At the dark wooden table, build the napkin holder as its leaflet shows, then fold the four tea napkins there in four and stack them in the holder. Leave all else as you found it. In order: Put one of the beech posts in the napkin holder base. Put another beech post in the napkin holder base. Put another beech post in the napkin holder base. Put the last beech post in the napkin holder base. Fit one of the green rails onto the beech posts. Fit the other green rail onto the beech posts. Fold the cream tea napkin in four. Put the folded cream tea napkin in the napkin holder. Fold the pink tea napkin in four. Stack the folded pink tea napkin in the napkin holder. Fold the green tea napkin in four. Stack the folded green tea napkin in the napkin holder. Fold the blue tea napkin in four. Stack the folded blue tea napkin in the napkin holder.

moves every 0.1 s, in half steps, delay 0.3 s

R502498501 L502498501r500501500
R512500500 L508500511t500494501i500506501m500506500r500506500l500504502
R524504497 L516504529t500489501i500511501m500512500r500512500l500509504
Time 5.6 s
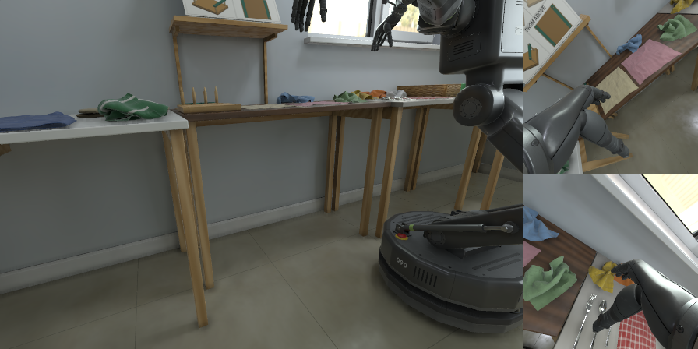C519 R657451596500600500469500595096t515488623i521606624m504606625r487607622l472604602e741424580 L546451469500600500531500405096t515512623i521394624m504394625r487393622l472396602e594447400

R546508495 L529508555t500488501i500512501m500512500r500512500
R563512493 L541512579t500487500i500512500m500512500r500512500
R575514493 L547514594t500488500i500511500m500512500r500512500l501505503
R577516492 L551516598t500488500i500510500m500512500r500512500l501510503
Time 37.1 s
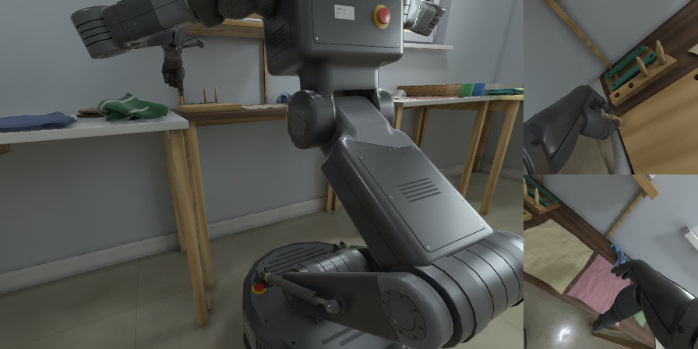C519 R566466529500600500458500591096t515488623i521606624m504606625r487607622l472604602e651443504 L422499512500600501541501409000t518464624i516443625m506455563r490457556l478458551e412466413

L497520496
L498520495
L500520496
L500520496
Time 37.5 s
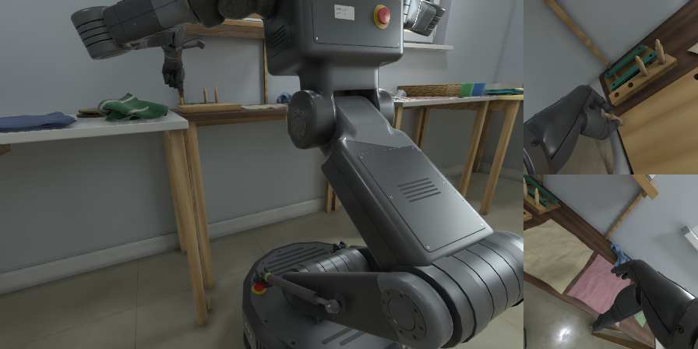C519 R566466529500600500458500591096t515488623i521606624m504606625r487607622l472604602e651443504 L422500512500600501541501409000t518464624i516443625m506455563r490457556l478458551e412466413

L500522496t502465482
hold
hold
hold
hold
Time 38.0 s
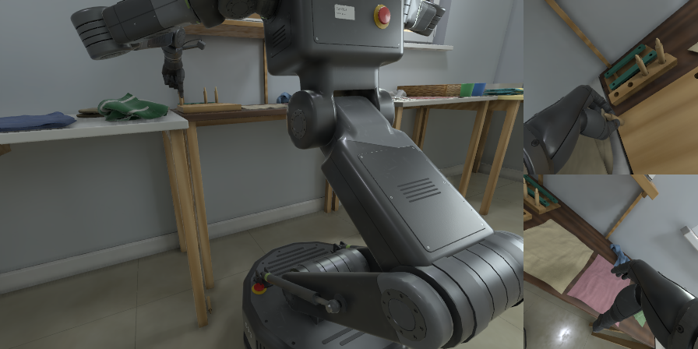C519 R566466529500600500458500591096t515488623i521606624m504606625r487607622l472604602e651443504 L422500512500600502541502409000t518464624i516442625m506455563r490457556l478458551e412466413

L499524497
hold
L500526496
L500528496
L499530497
L497530496
L496526495
L495522493
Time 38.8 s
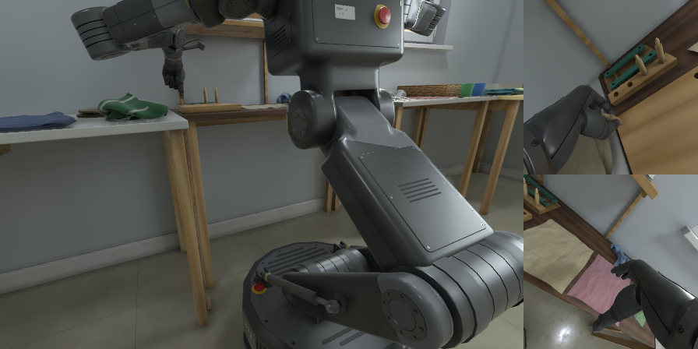C519 R566466529500600500458500591096t515488623i521606624m504606625r487607622l472604602e651443504 L423501512500600502541502409000t518463624i516443625m506455563r490457556l478458551e412466413

L497524489t495477487i506529482
L497526489
Lt495477487
hold
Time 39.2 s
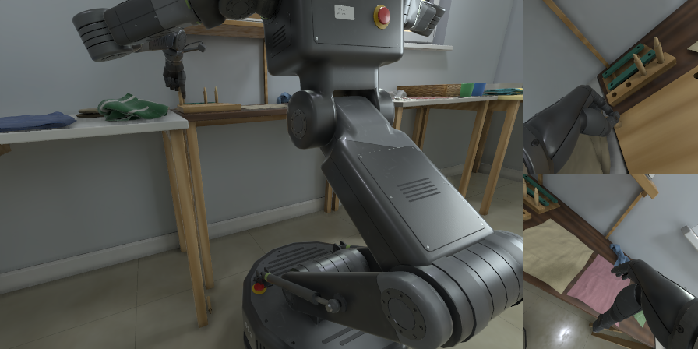C519 R566466529500600500458500591096t515488623i521606624m504606625r487607622l472604602e651443504 L423502512500600502540502409000t526452619i517449623m506455559r490457556l478458551e413467413

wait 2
Lt495479488i506527483m501500502
L497522489t492493497i502513493m501501507r500501502l501502502
L497520489494498499500t491514504i499492501m500502512r500502507l501502506
L495516488t490524505i498481502m500502514r500502506
L497514489t488526504i498480502m500501513l500501503
L499504490497500501500t487522502i499487501m500500508r500500502l500500502
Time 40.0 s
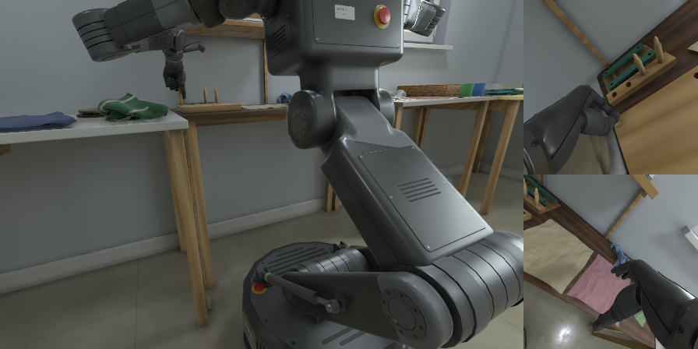C519 R566466529500600500458500591096t515488623i521606624m504606625r487607622l472604602e651443504 L423502512500600502540502409000t526452620i517449623m506455559r490457556l478459551e413467413

L501492494497500501500t494509500i500497500m500499506r500500502
L502488496t499500500m500500504l501500502
L501488498t502496500m500500501r500500502
L501492498t502496500m500500498l500500501
